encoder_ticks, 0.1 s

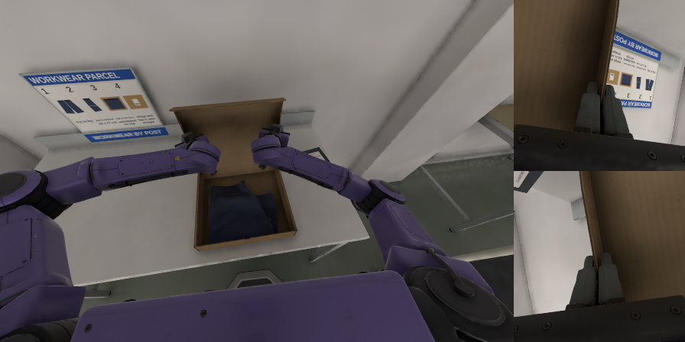R joints 56 28 116 109 -139 -124 120, 607 -137 304, 83 -36 -42, 39 92 0, 8. L joints 91 41 79 114 -114 -122 146, 591 199 303, 78 45 -42, -50 87 1, 8. Torso joints 834. Base. Head -6 54. Camera 122 -6 740, 58 -6 -81, -10 -100 0
2688,2371,3366,3290,464,637,3413,8,3082,2510,2952,3349,748,660,3712,8,834,0,0,2048,1983,2666

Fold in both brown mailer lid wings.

2687,2367,3373,3278,467,624,3421,5,3076,2507,2956,3340,758,644,3723,6,833,0,0,2048,1982,2666
